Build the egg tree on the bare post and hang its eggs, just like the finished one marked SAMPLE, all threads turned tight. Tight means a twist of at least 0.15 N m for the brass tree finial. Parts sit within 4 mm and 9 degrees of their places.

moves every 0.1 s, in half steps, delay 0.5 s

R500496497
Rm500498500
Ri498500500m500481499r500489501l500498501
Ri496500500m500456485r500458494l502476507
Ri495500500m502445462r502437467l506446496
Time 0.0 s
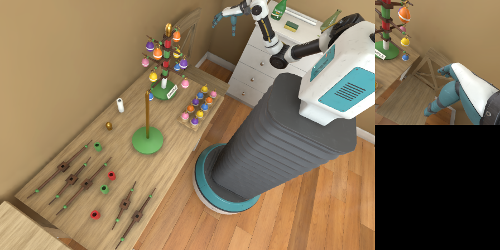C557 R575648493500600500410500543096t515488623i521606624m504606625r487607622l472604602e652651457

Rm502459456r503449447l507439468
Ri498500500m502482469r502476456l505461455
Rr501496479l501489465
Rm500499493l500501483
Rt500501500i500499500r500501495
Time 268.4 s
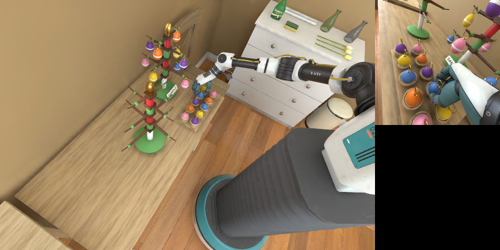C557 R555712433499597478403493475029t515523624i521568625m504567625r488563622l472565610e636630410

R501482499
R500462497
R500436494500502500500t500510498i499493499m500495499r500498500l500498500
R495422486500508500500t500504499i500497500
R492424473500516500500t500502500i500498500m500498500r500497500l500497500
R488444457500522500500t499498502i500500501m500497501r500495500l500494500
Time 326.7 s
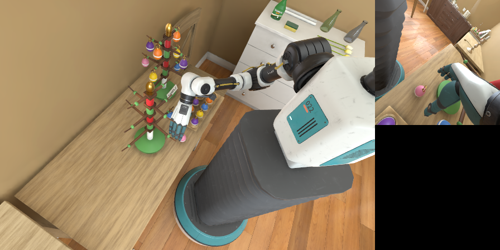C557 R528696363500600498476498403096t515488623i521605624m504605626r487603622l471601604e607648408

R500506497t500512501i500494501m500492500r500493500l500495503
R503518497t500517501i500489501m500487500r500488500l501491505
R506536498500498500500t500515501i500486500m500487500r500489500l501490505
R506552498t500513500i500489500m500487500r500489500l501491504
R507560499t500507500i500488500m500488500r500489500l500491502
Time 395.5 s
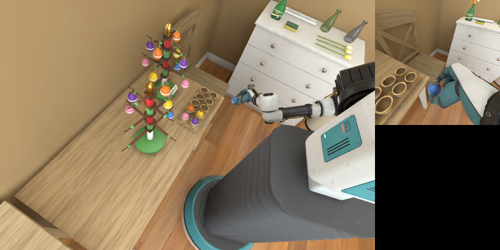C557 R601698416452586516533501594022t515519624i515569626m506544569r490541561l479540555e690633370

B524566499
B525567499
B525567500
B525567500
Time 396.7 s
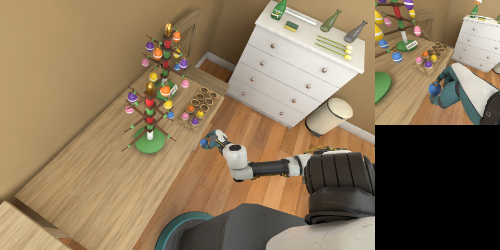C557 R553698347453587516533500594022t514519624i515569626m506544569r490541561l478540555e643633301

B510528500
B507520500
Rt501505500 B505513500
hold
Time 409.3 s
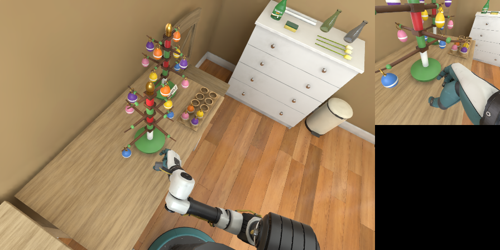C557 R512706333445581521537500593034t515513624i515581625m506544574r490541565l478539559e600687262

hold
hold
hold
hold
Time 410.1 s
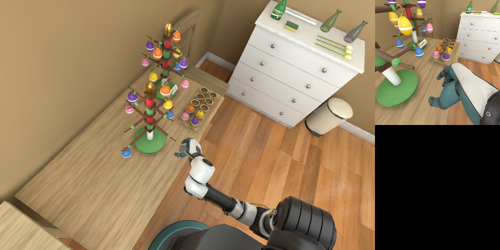C557 R527705343447581526545500590034t515513624i515581625m506544574r490541565l478539559e606688264

R492484555500484497500
R490480576500476497500
R487472597500468497500
R487470605500464497500
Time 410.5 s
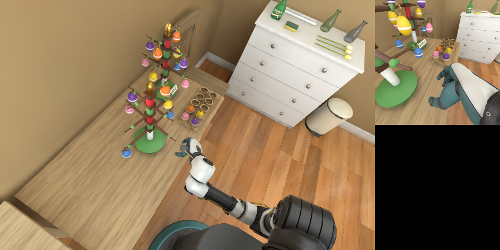C557 R528706343447581526545500590034t515513624i515581625m506544574r490541565l478539559e606688264

R486464608500460497500
R488462604500460497500
R490460600497462497500
R493458595497464497500
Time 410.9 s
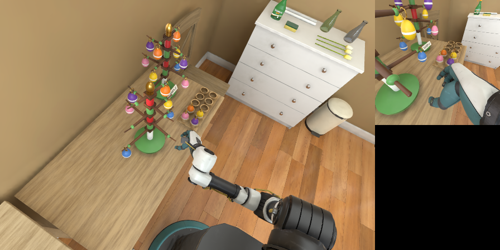C557 R526703353446581520535500594034t515513624i515581625m506544574r490541565l478539559e612682280

R496460583499466499500
R500462569499468499500
R504466555497472500500
R510470547496474498500
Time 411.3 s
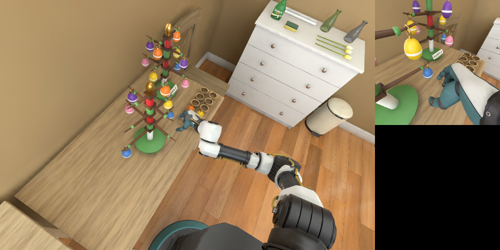C557 R524697376444583503505500600034t515513624i515581625m506544574r490541565l478539559e621655313

R520478541496476501500
R535486536497476503500
R551500530498478504500
R562510525497480505500
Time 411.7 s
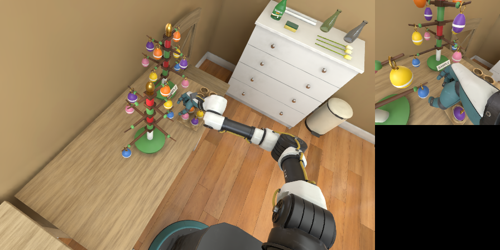C557 R524690391446584490484502599034t515513624i515581625m506544574r490541565l478539559e619646321

R568518517498484507500
R574524512499486508500
R579530508499488508500
R582534505499490511500
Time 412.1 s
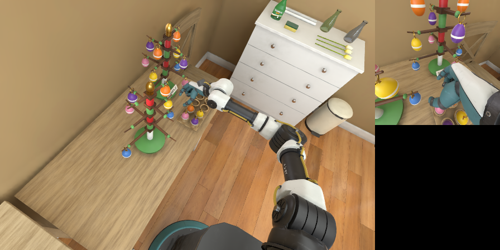C557 R528686400448583478467505594034t515513624i515581625m506544574r490541565l478539559e616639326

R584538501499492511500
R578538498498492510500
R557528495498494507500
R534516494500496506500
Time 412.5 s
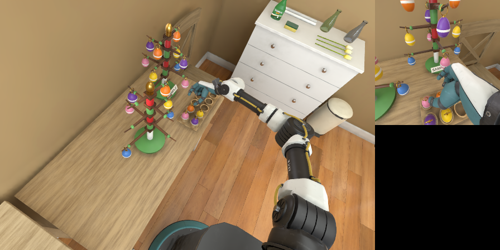C557 R541690404448580471456504590034t515513624i515581625m506544574r490541565l478539559e618632328

R516504494
R505498493
hold
hold
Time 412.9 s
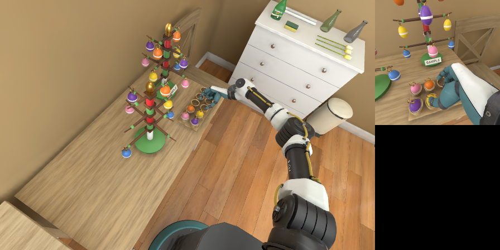C557 R558698406444576467451501587034t515513624i515581625m506544574r490541565l478539559e617633328

hold
hold
R500494494
R501492492
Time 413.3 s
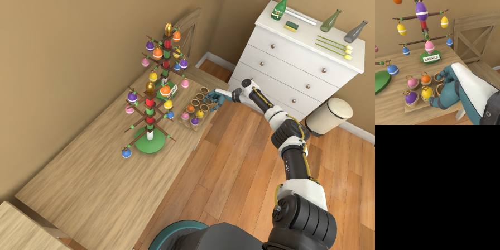C557 R563701405442574466449500586034t515513624i515581625m506544574r490541565l478539559e615636328

hold
hold
hold
hold
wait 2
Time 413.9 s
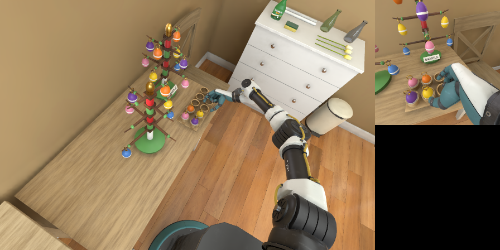C557 R563701405442574466449500586034t515513624i515581625m506544574r490541565l478539559e616635328

R495502491
R489512488
R481526482
R474536480
R473542479
R474540480
R481530485
R487518488
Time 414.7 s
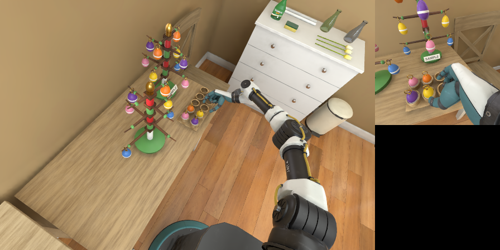C557 R562702404442574466449500586034t515513624i515581625m506544574r490541565l478539559e616636327

R493506493
hold
hold
R500496494
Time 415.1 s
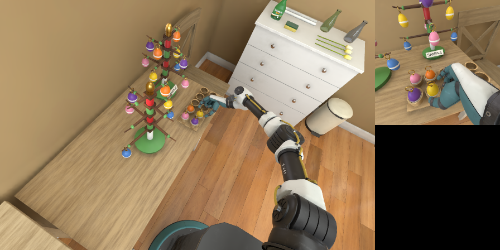C557 R556712401442574466449500586034t515513624i515581625m506544574r490541565l478539559e613644325

hold
hold
hold
hold
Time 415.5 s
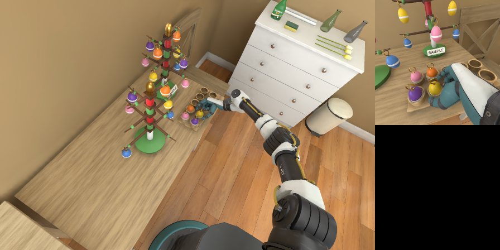C557 R555714400442574466449500586034t515513624i515581625m506544574r490541565l478539559e612645325

hold
Rt500505500i500495500
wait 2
Rt500504500i500496500
Rt500504500i500496500
Ri500496500
Rt500504500i500496500
Rt500504500i500496500
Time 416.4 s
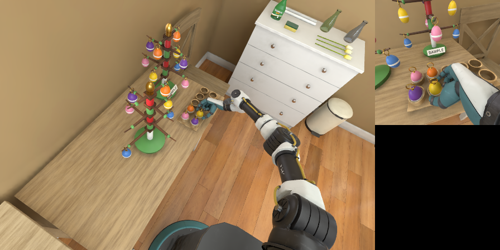C557 R555714400442574466449500586027t515518624i515576625m506544574r490541565l478539559e612645325

Rt500499500i500501500
Rt500503499i500497499m500500499r500500499l501500499
Rm500500497r500500498l501500498
Rt500505500i500496500r500500497l501500497
R499488496t500504500m500500497r500500497
R499476496m500500497l500501498
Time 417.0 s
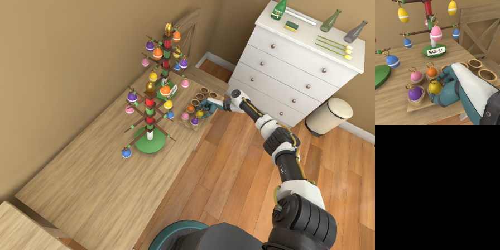C557 R555714400442574466449500586022t515521624i515573625m506544574r490541565l479539559e612645325

R500452500501502499500t500504499i500495499r500501498
R502426506501504499500t500504499i500495499l500501499
R500414518500512500500t500503500m500500499l500500499
R498420537500522500500t500502500
R497434556500530500500t500502501i500498501m500500506r500499505l500499504
R496448571500536500500t500503500
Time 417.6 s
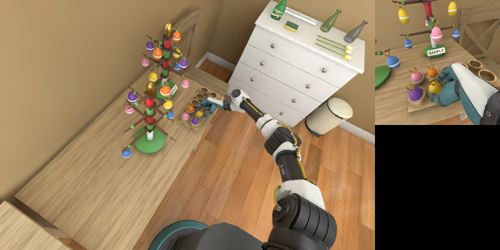C557 R555712400442574466449500586019t515523624i515571625m506544570r490541562l479539556e613644325

R497468551500528500500t500504500i500497500
R499486520t500504500i500495500
Rt500504500i500495500
R500496494501500501500t500503500
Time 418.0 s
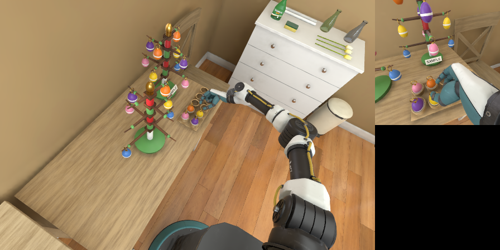C557 R555698405440575471457500590013t515527624i515567624m506544568r490542561l478540555e620630328

Rt500504500i501495500
Rt500504500i501495500
Rt500504500i501495500
Rt499504500i500495500
